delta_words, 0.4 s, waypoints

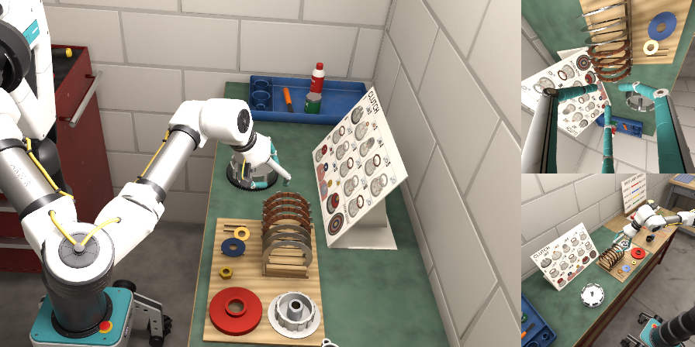R 85 755 889, 40 82 41, -76 5 64, 48, tips 0 -30 199, 26 15 200, -26 15 200. Base. Camera 977, 4 64 77, 100 -7 0

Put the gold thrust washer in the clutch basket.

R left 72 down 15 near 12 tipnear 9 cw 8 tipleft 26 open 1t500500500i500500500m500500500 B500500500
